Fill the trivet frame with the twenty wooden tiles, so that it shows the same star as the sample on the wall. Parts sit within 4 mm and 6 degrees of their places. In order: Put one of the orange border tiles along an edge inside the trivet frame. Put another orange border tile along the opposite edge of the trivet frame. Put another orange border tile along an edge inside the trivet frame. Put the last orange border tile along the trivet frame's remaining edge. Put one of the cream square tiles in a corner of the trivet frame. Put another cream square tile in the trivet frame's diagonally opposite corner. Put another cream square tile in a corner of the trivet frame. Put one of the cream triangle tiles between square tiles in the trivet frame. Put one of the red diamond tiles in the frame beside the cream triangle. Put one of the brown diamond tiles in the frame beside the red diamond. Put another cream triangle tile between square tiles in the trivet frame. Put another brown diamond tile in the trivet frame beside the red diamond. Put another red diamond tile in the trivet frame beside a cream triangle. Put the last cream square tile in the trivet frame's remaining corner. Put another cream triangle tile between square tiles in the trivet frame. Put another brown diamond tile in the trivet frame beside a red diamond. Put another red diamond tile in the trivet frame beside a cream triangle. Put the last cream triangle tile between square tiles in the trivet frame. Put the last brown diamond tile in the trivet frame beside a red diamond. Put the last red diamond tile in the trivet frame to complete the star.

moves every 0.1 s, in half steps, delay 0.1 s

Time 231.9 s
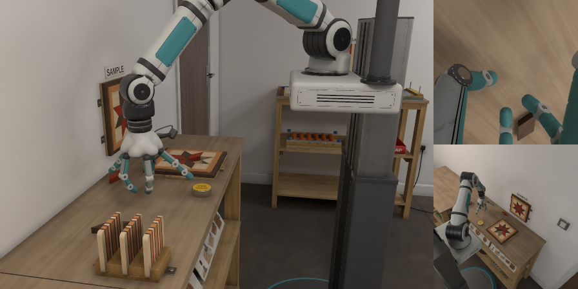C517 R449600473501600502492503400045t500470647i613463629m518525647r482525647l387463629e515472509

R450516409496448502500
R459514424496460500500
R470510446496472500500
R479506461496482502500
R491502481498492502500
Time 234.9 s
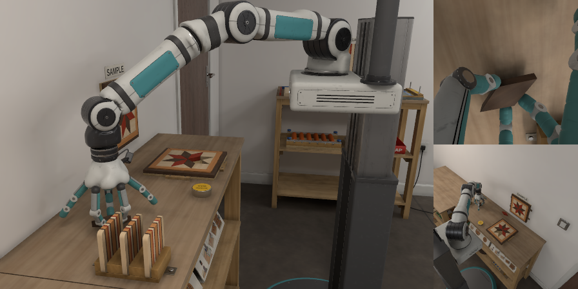C517 R438607454500600500525500403034t500476646i605465635m515520646r486520646l394466635e512492502

R544478591500558500500i494502504l506502504
R549478605500574500500i494502504l505502503
R549480613502586500500
R551484611502592498500i495502503l504501502
R549486607502594498500l505501503
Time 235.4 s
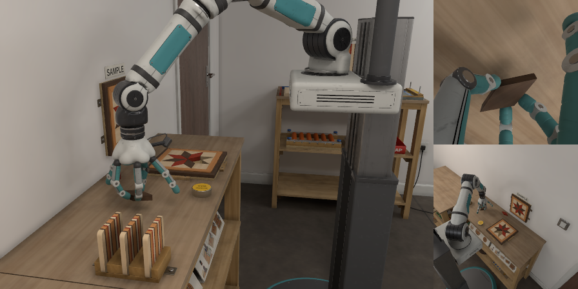C517 R450602481500600501456500410034t500476646i598468641m515520646r486520646l402468640e515467514

R547486603504596498500
R544488599504596498500i497501501m498496498
R544490597502594498500
R544492595502594498500
R542492595502596498500
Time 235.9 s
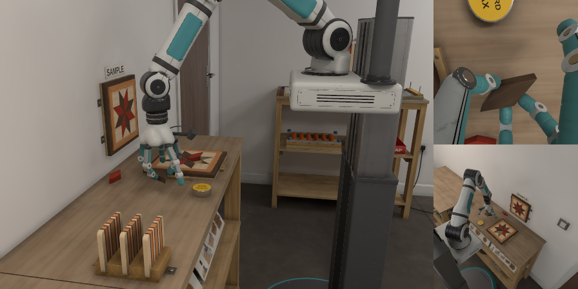C517 R461599505502600501405502470034t500476646i593470643m515520646r486520646l406469643e518457525

R542492597502596498500
R544494599500594498500
R547498601500594498500
R547502605500594498500
R549508609500592498500
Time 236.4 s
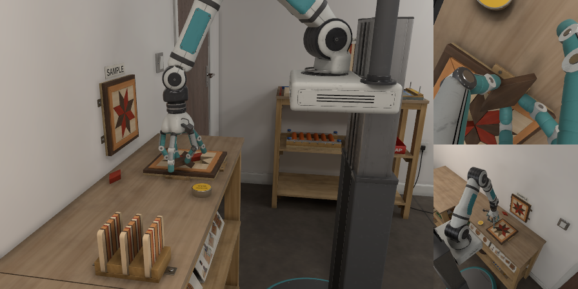C517 R472599532504600498417504556034t500476646i593470643m515520646r486520646l406469643e521448539

R551512611500588498500
R547512601500574498500
R540510588500558498500
R530508566502542498500
R523506547502526500500
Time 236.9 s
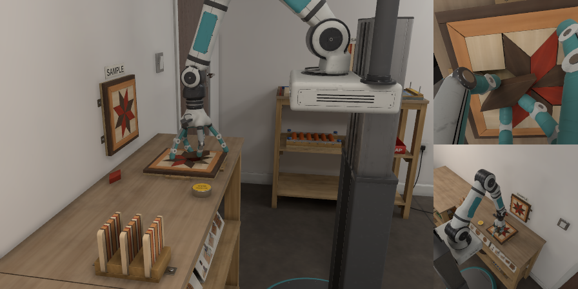C517 R484602560504600495475506597034t500476646i593470643m515520646r486520646l406469643e523446558

R514504527500514500500
hold
R502498502
hold
hold
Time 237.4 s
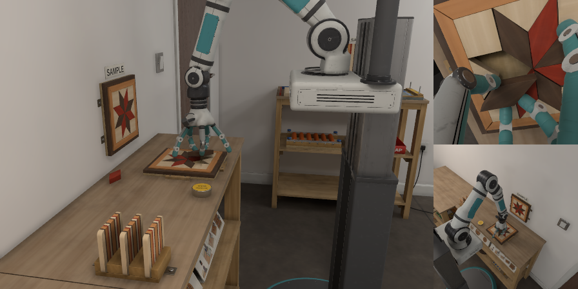C517 R486603563503600494481506598034t500476646i593470643m515520646r486520646l406469643e523446560

R502504502496498496500
R500512502490498493500
R500514504490500495500
R500512502
R500506502
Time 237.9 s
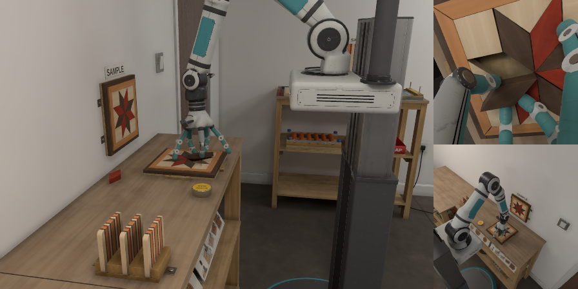C517 R485605563507599489481512597034t500476646i593470643m515520646r486520646l406469643e520449563

R498500502
R500500502504500504500
R504502502510500505500
R508502499514500507500
R508500497515500509500
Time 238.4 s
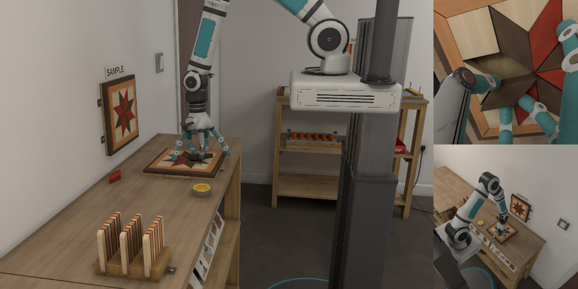C517 R486606563504600495481505598034t500476646i593470643m515520646r486520646l406469643e520449561

R506500498508500507500
hold
hold
Rt500504499m499497499
Rt500501500m499499500r501499500
Rt500500499m500501500r500501500
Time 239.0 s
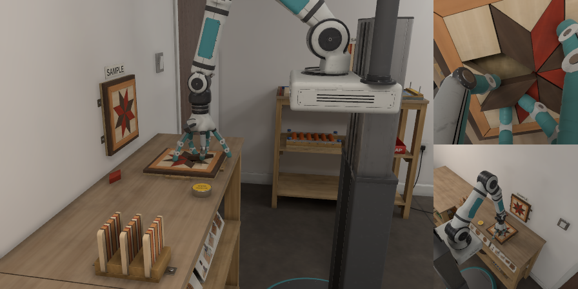C517 R486606563501600499481501598034t500475646i593470643m515520646r486520646l406469643e521448559

Rt500500499
Rt500499500m501501500r499501500
Rt500499500r499501500
Rt500497500m502502500r498502500
Rm502503500
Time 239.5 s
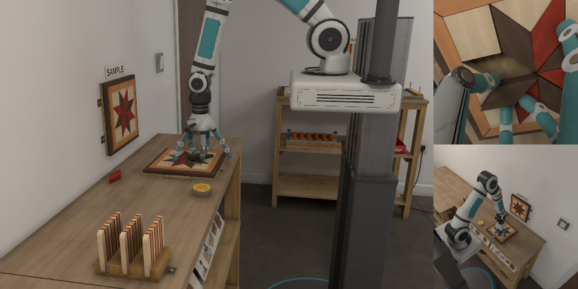C517 R486606563501600499481501598037t500474646i593470643m516521646r485522646l406469643e521448559

Rm502502500
Rm501501500r499501500
hold
R502492502
R502482502
R502472502t500499500i509497495l492497495
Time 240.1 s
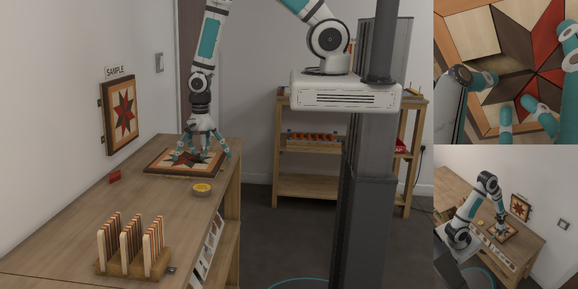C517 R486605563501600499481501598042t500471646i593470643m517523646r483524646l406469643e522447559

R502464502i514495491m500501500r499501500l487496491
R502472500i515495490l487496491
Ri512496491m501501500l488497491
Rt500499500l492498494
Ri504499496
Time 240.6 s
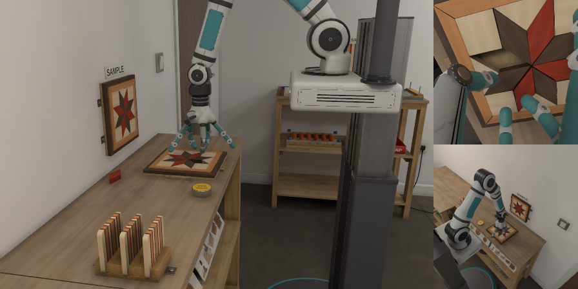C517 R486600563501600499481501598044t500470646i609464632m518524646r482524646l391465632e525443558

Rl498499498
R490496493500504500500i502500499
R473494478502510498500
R451492461504516494500
R439492448503524492500
